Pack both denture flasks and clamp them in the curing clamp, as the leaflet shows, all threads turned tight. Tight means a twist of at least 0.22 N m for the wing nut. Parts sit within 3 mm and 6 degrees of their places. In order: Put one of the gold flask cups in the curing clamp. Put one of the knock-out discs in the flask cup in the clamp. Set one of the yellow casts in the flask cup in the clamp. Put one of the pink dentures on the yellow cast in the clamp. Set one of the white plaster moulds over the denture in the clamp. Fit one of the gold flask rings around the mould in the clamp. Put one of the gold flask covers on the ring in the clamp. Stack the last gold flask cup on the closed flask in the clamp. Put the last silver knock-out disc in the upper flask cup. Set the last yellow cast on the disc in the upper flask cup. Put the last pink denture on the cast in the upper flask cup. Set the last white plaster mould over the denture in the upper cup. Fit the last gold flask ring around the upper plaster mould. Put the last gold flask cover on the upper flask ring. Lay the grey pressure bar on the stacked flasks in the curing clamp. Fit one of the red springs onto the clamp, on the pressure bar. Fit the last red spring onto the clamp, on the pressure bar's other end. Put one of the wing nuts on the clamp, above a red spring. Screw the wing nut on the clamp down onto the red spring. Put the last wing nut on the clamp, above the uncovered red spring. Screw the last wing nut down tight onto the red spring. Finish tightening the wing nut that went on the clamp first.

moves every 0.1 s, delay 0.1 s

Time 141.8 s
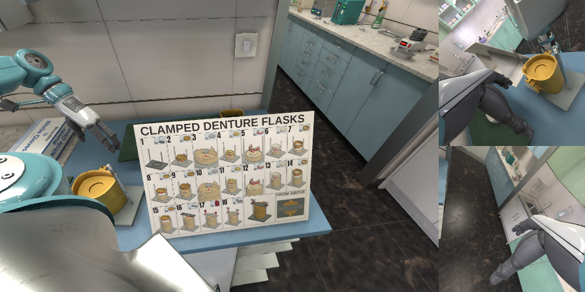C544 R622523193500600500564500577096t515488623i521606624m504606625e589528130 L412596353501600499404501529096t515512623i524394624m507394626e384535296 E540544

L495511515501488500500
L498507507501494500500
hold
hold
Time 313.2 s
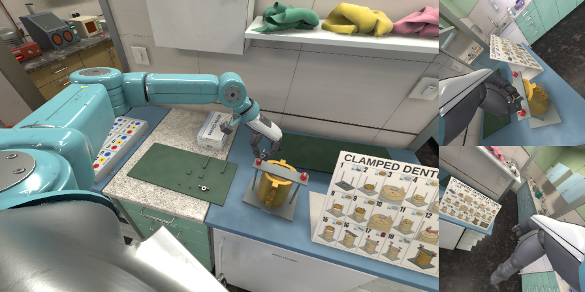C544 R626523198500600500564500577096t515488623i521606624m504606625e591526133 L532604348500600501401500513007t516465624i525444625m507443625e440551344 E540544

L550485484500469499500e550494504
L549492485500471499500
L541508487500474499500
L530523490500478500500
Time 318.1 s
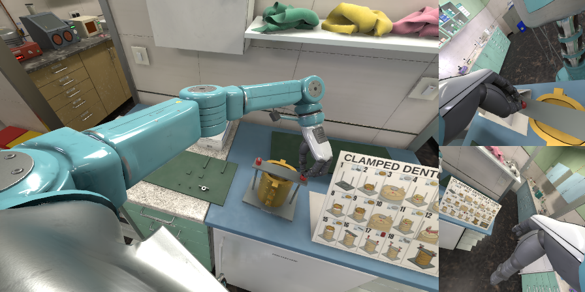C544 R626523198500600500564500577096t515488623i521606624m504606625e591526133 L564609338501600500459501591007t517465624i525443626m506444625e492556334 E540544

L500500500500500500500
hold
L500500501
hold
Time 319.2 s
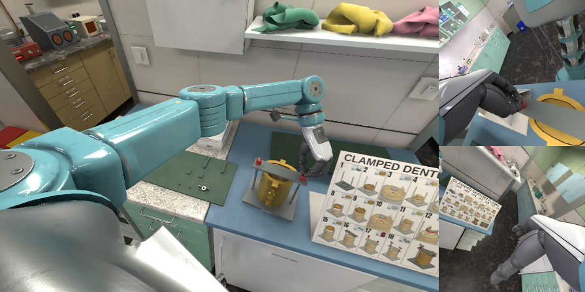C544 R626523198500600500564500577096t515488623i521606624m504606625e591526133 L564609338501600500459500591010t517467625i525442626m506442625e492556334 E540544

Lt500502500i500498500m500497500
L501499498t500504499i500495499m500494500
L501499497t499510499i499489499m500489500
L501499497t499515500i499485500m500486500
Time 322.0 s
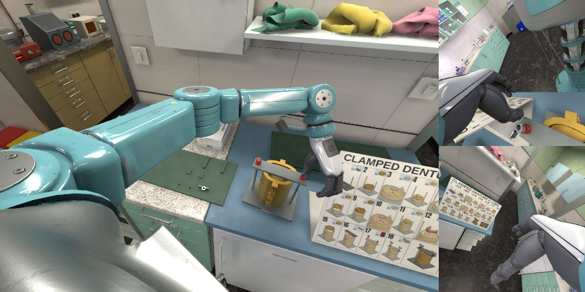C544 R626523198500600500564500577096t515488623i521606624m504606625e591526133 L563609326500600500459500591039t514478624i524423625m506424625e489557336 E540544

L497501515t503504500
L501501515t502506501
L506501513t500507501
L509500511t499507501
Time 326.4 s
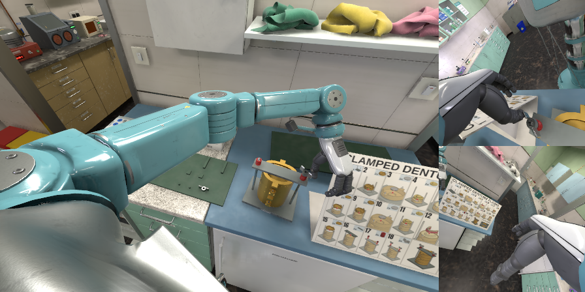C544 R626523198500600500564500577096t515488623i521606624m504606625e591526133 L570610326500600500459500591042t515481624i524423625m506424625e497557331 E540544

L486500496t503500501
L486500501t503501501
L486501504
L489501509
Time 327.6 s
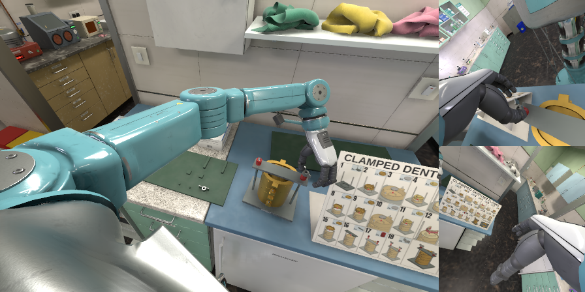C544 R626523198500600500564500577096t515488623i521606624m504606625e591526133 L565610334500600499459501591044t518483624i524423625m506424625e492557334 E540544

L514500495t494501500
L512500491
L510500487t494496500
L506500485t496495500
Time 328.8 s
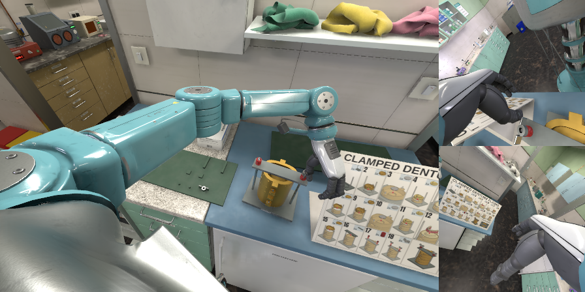C544 R626523198500600500564500577096t515488623i521606624m504606625e591526133 L565609325500600500459500591039t513478623i524423625m506424625e490557335 E540544

L491500512t504503501
L496500514t503505501
L499501514t502506501
L501501509t501506501
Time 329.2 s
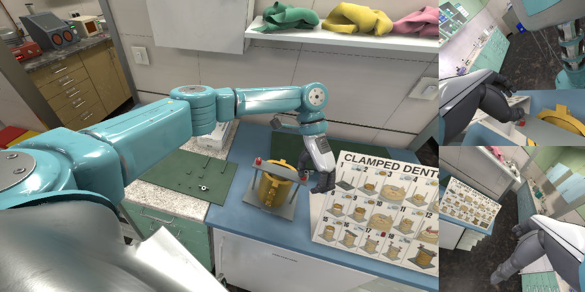C544 R626523198500600500564500577096t515488623i521606624m504606625e591526133 L562609330500600500459501591040t517478624i524423625m506424625e487558337 E540544

Lt500506500
L500500499t499506500
L499499496t498505500
L499496495t497504500
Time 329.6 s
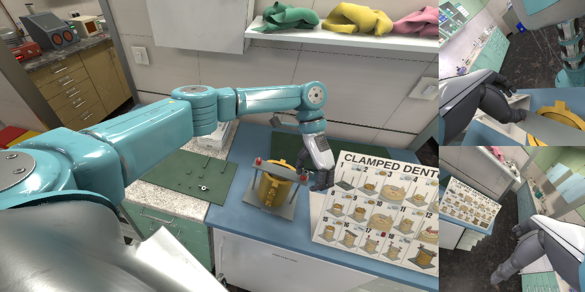C544 R626523198500600500564500577096t515488623i521606624m504606625e591526133 L562610331500600500459500591045t518483624i524423625m506424625e487557336 E540544

L499492494t498500500
L500489496t499498500
L500488498
L501490503
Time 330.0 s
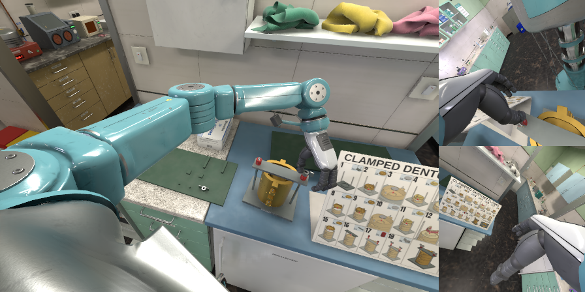C544 R626523198500600500564500577096t515488623i521606624m504606625e591526133 L561606329500600500459500591046t516484625i524423625m506424625e486556337 E540544

L503494508
L505496514
L506495517
L505496515
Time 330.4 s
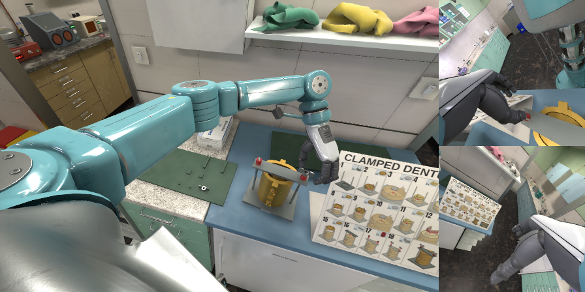C544 R626523198500600500564500577096t515488623i521606624m504606625e591526133 L563603333500600499459501591045t516484625i524423625m506424625e488555337 E540544

L503497510
L501498506
hold
hold
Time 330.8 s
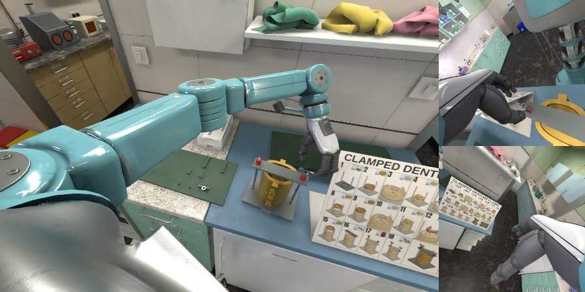C544 R626523198500600500564500577096t515488623i521606624m504606625e591526133 L564602337500600499459501591045t516484625i524423625m506424625e492553335 E540544

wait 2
L491491503500493500500t500495500i500505500m500505500
L479484505500485500500
L463489508500477500500t500498500i500501500m500501500e437496525
L453500510500472500500t500494499i500502500m500502500e425500520
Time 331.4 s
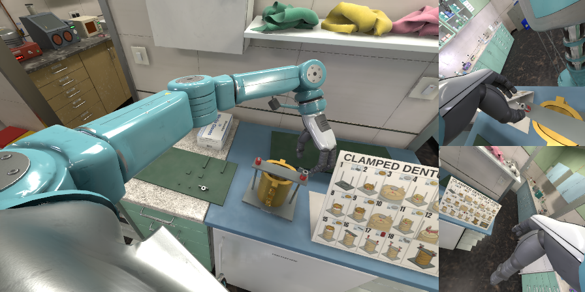C544 R626523198500600500564500577096t515488623i521606624m504606625e591526133 L561600338500600500453500588040t516481625i524426625m506427625e484553339 E540544

L450507510499470500500t499498500m500501500e423502512
L452510508499470500500t500496499m500503499
L455511507499470501500t500501500m500500501
L457510508499469500500t500501500m500499500
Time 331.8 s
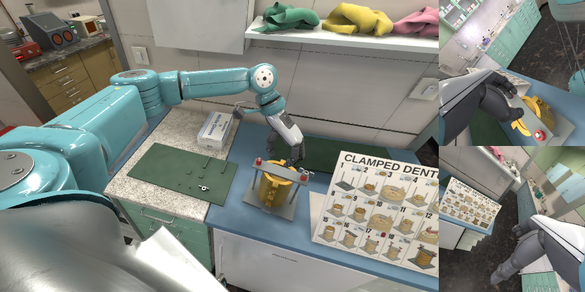C544 R626523198500600500564500577096t515488623i521606624m504606625e591526133 L540601342500600500419500558033t515477624i524429625m506429625e453553345 E540544

L458511508500469500500m500499500
L459511508500469500500
L460511508499469500500
L460511508499469500500
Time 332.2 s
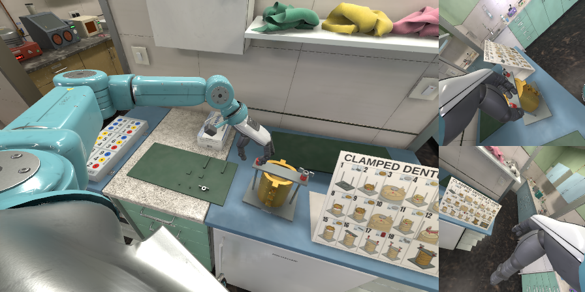C544 R626523198500600500564500577096t515488623i521606624m504606625e591526133 L522605346500600501401500516034t515477624i524429625m506429625e429551340 E540544

L460511508500469501500
L460512508500469501500
L461515508499469500500
L462519507499469500500
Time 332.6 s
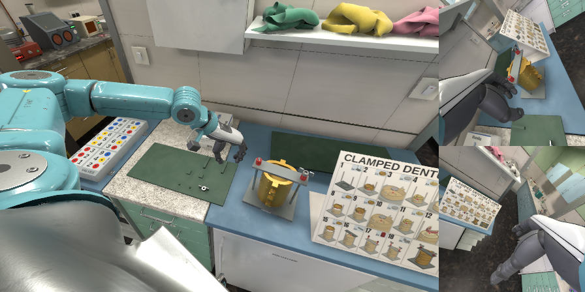C544 R626523198500600500564500577096t515488623i521606624m504606625e591526133 L507609349500600501403500477034t515477624i524429625m506429625e412548332 E540544

L466526507500469500500
L470533506500469500500
L477540505500469500500
L484546504500469500500
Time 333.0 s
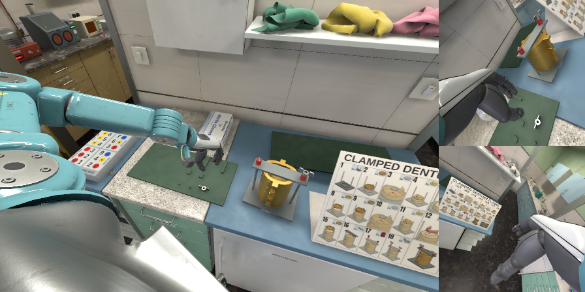C544 R626523198500600500564500577096t515488623i521606624m504606625e591526133 L491621352500600500426500432034t515477624i524429625m506429625e405547326 E540544

L491547503500472500500
L496544502500476500500e523526512
L499534500501483500500
L501521500501490500500
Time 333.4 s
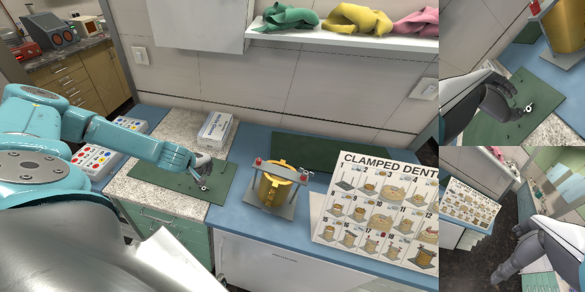C544 R626523198500600500564500577096t515488623i521606624m504606625e591526133 L486638353500600499455499410034t515477624i524429625m506429625e411556330 E540544

L500510500
hold
hold
L501500500
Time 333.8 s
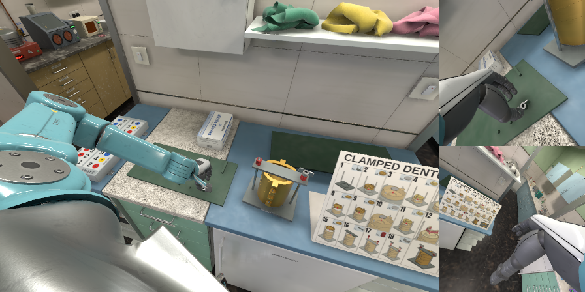C544 R626523198500600500564500577096t515488623i521606624m504606625e591526133 L486646353500600500467500405034t515477624i524429625m506429625e414559331 E540544

hold
hold
hold
L500509499500501501500
L500519499500503501500
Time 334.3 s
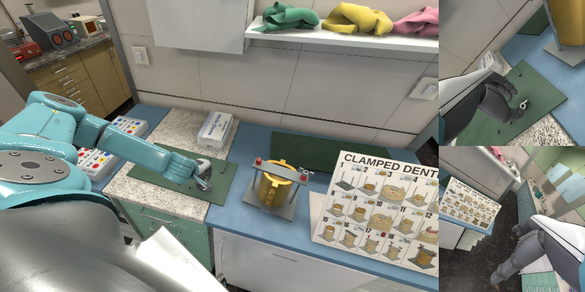C544 R626523198500600500564500577096t515488623i521606624m504606625e591526133 L486646353500600500467500406034t515477624i524429625m506429625e415560331 E540544

L499521499
L499517500
L500510500
hold
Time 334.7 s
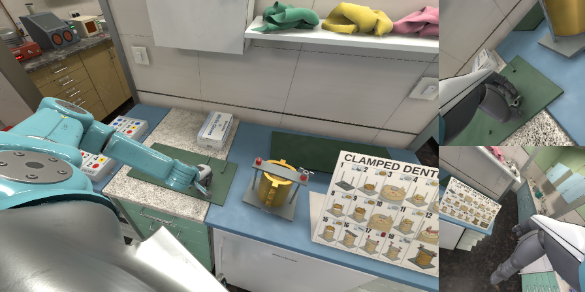C544 R626523198500600500564500577096t515488623i521606624m504606625e591526133 L486654353499600500465500406034t515477624i524429625m506429625e417563331 E540544

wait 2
Lt500496500i500505500m500504500
hold
Lt500496500i500505500m500504500
Lt500496500i500505500m500505500
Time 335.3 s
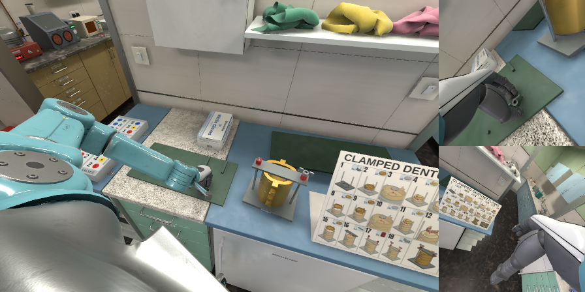C544 R626523198500600500564500577096t515488623i521606624m504606625e591526133 L486654353499600500465500406028t515475624i524432625m506431625e417564331 E540544

Li500505500
Lt500496500i500505500m500505500
Lt500496500i500505500m500505500
Li500505500m500505500
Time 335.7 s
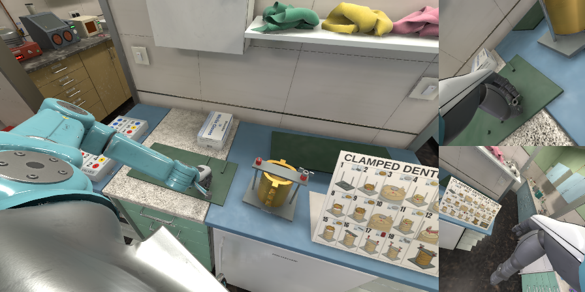C544 R626523198500600500564500577096t515488623i521606624m504606625e591526133 L486654353499600500465500406018t516471624i524438625m506437625e417564331 E540544

Lt500496500i500505500m500505500
Lt499496500i500506500m500505500
Lt500499500i500501500m500501500
Lt500493497i499503498m500503498
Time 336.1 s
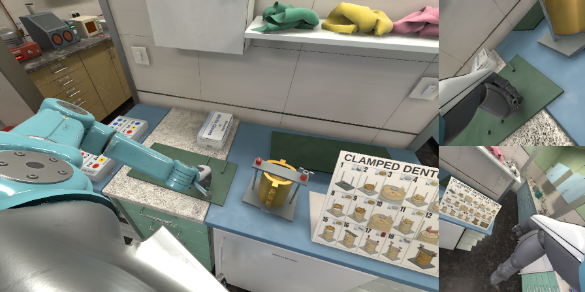C544 R626523198500600500564500577096t515488623i521606624m504606625e591526133 L486654353499600500465500406011t515468625i524443626m507442626e417564331 E540544

Lt502485495i498505497m499505497
Lt502481494i498508497m499508496
Lt502483494
Lt500490497i499505498m500507497
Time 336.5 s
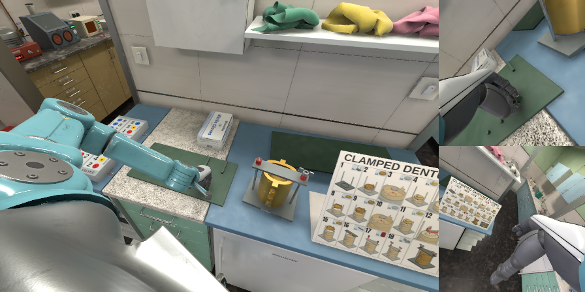C544 R626523198500600500564500577096t515488623i521606624m504606625e591526133 L486654353499600500465500406008t516466624i524444625m506442625e417564331 E540544

hold
hold
L500491500
L502480500
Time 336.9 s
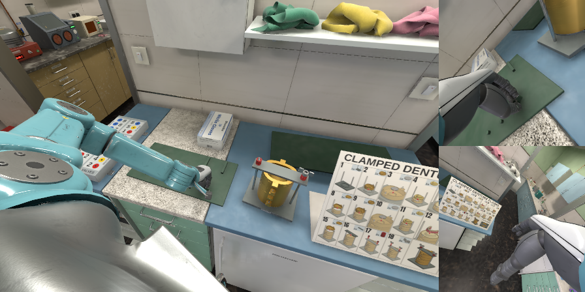C544 R626523198500600500564500577096t515488623i521606624m504606625e591526133 L486654353499600500465500406008t516466624i524445625m506442625e417564331 E540544

L509467500500499500500
L518460500
L527456500500499500500
L533457500500498500500e518495512
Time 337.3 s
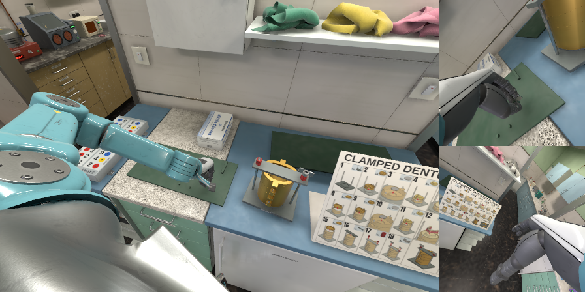C544 R626523198500600500564500577096t515488623i521606624m504606625e591526133 L489642353500600500466500406008t516466624i524445625m506442625e416560332 E540544

L537459500500498500500e526496515
L539460500500498500500
L540460500500498500500
L539461499500497500500
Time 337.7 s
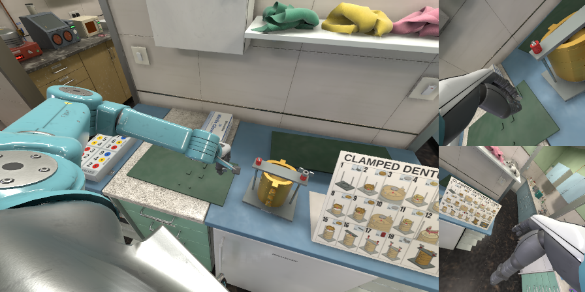C544 R626523198500600500564500577096t515488623i521606624m504606625e591526133 L504624353500600500468500405008t516466624i524445625m506442625e425558338 E540544

L540462500
L540464500500498500500
L540471500500498500500
L538481499
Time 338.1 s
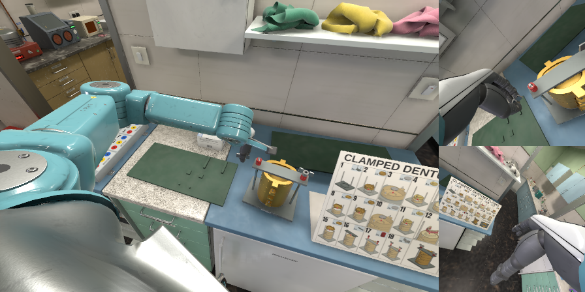C544 R626523198500600500564500577096t515488623i521606624m504606625e591526133 L521608353500600500472500404008t516466624i524445625m506442625e442557343 E540544

L525496500
L511509500e512502500
L502510500
hold
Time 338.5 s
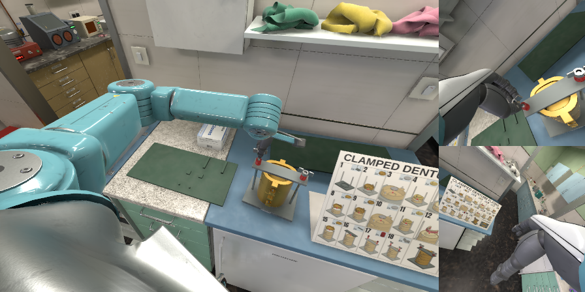C544 R626523198500600500564500577096t515488623i521606624m504606625e591526133 L532605352499600500473499404008t516466624i524445625m506442625e453557344 E540544

hold
L500500500500499500500
hold
Lt499489497i499504499
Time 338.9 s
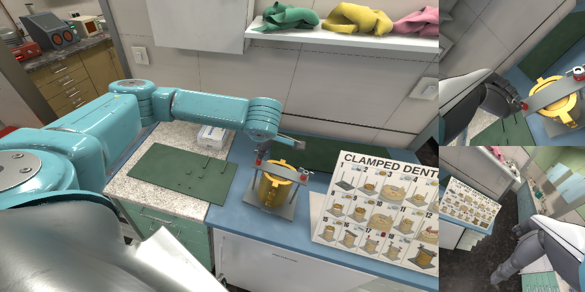C544 R626523198500600500564500577096t515488623i521606624m504606625e591526133 L532606352500600500473500404008t516466624i524445625m506442625e453558344 E540544

hold
hold
L500501500501500501500
L500502500
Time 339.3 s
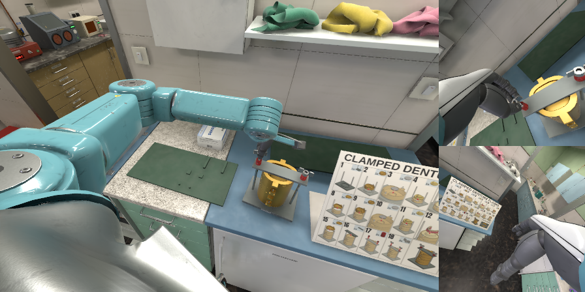C544 R626523198500600500564500577096t515488623i521606624m504606625e591526133 L532606352500600500473500404008t515466624i524445625m506442625e454558344 E540544

L500504500501500501500
L500505500
L500506501
L501505501
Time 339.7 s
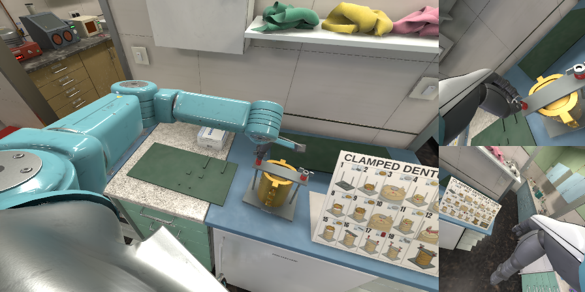C544 R626523198500600500564500577096t515488623i521606624m504606625e591526133 L532607352498600501473501404008t515466624i524445625m506442625e454558344 E540544

L500505500
L500504499
L499503500t500487496m500508497
L499504501t500485495i499504499m500509496
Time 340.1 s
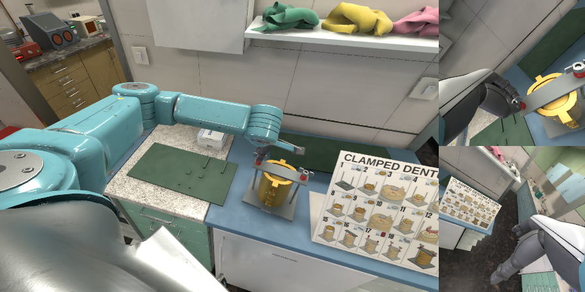C544 R626523198500600500564500577096t515488623i521606624m504606625e591526133 L532609353498600501473501404008t515466624i524445625m506442625e454559344 E540544

L500500500t501483494i499506498m499510495
hold
Li499505498m499510496
hold
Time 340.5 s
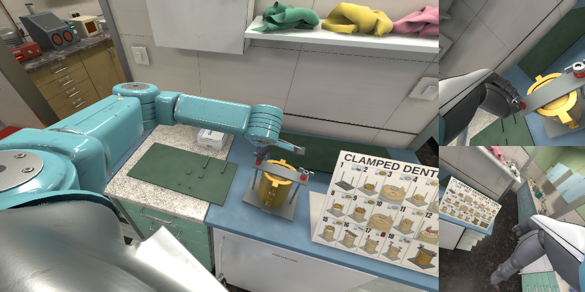C544 R626523198500600500564500577096t515488623i521606624m504606625e591526133 L532609352498600501473501404007t515466624i524446625m506443625e455559344 E540544

hold
hold
L499500501500512500500
L499500500500525500500
L499500500500537500500t500482493
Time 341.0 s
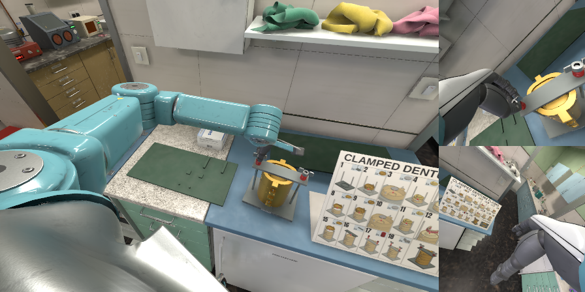C544 R626523198500600500564500577096t515488623i521606624m504606625e591526133 L532609353498600501467501405007t516466624i524446625m506443625e453559344 E540544

L498501500500545500500
L498501500500549500500e467486497
L498501500500549500500
L498501500500546500500t498483494i498507498e485486499
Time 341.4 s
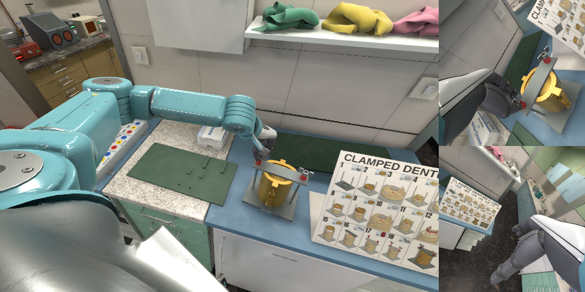C544 R626523198500600500564500577096t515488623i521606624m504606625e591526133 L532609352499600502419500441006t517465624i524445625m506443625e440555343 E540544

L498501501499543499500
L498501501499540499500
L498501502500540500500
L498501502500541500500
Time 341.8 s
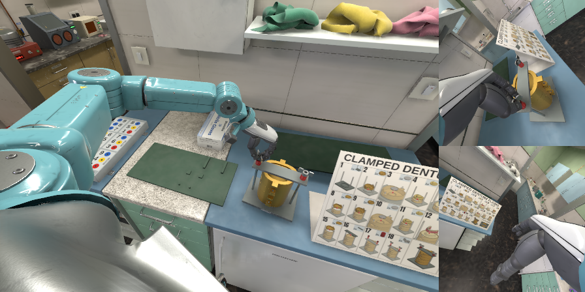C544 R626523198500600500564500577096t515488623i521606624m504606625e591526133 L532609352501600502400501500007t517465624i524445626m506443625e437551343 E540544

L499501502500533500500t497484494m499510495
L499500501500517499500
hold
L499500502500501500500
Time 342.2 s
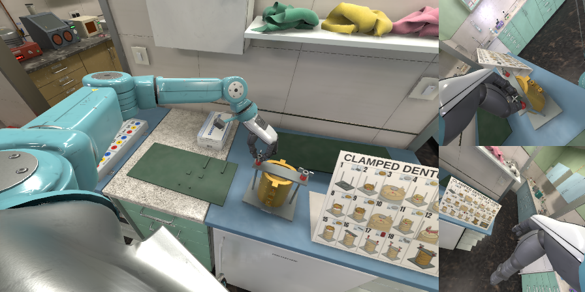C544 R626523198500600500564500577096t515488623i521606624m504606625e591526133 L531609352502600502409501542006t517465624i524445626m505443625e442553344 E540544

hold
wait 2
L500499501
L500498501t496484495m500511495
L500497502
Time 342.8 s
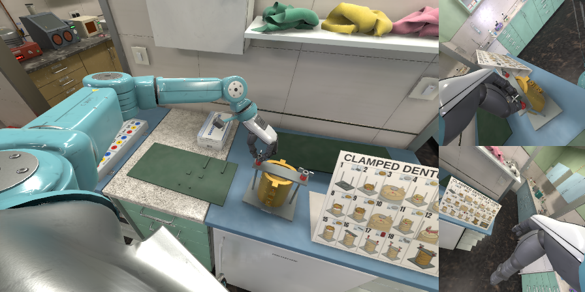C544 R626523198500600500564500577096t515488623i521606624m504606625e591526133 L531609352502600501410502543007t517465624i524445626m505442625e442554344 E540544

hold
L500500501
hold
hold
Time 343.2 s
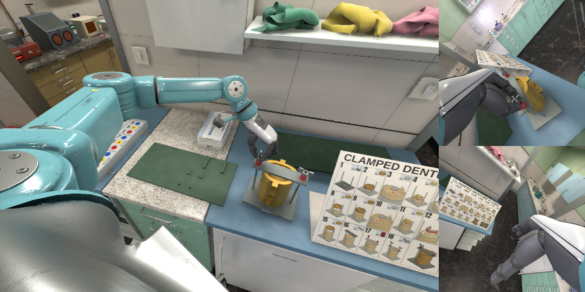C544 R626523198500600500564500577096t515488623i521606624m504606625e591526133 L531609352502600501410501543007t516465624i524445626m505442625e443554344 E540544

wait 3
L501500502t498490497i499504499m500507497
L502500502500500501500t500498500i500501500m500501500
Lt500501500i500499500m500499500
L501500501t500501500i500498500m500498500
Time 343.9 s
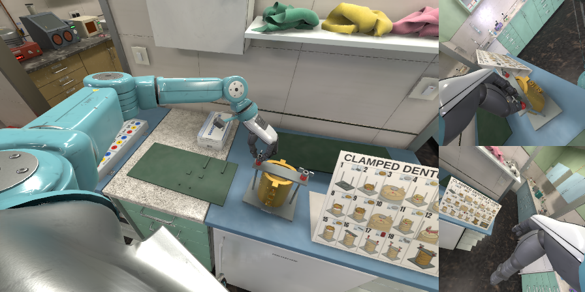C544 R626523198500600500564500577096t515488623i521606624m504606625e591526133 L532609352502600501410501543008t516466625i524445626m505442626e443554344 E540544

L502500501t499501500i500497500m500498500
Lt499502500i500497500m500497500
L503499500t499507499i499491499m500493500
L503499499t499513498i499486499m500488499
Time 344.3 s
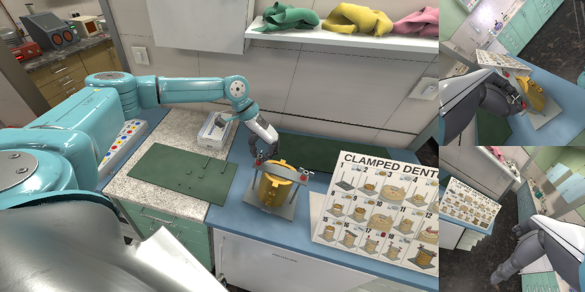C544 R626523198500600500564500577096t515488623i521606624m504606625e591526133 L532609352501600501410501543014t516469625i524442626m505439626e444553344 E540544

L503500499499500501500t499518498i500484500m501486500
L502500499t499510500
L503499500t500503501
L503499500500500501500t500498501
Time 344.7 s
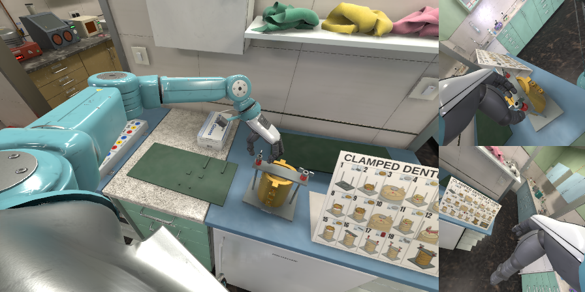C544 R626523198500600500564500577096t515488623i521606624m504606625e591526133 L533609352501600500410500543045t515485624i524425625m506425626e445553344 E540544

L503500499
L503500499
hold
hold
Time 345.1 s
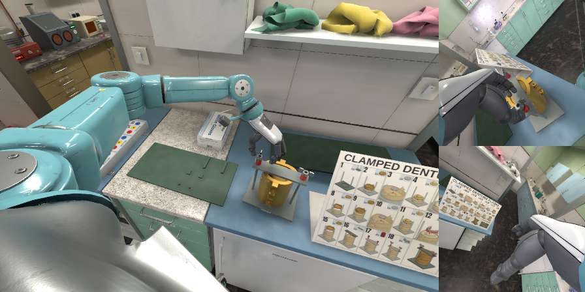C544 R626523198500600500564500577096t515488623i521606624m504606625e591526133 L534609352500600500410500543044t515483625i524424626m506424626e446553344 E540544

hold
L506500503499498500500
L511499506499497500500
L514499507500496500500
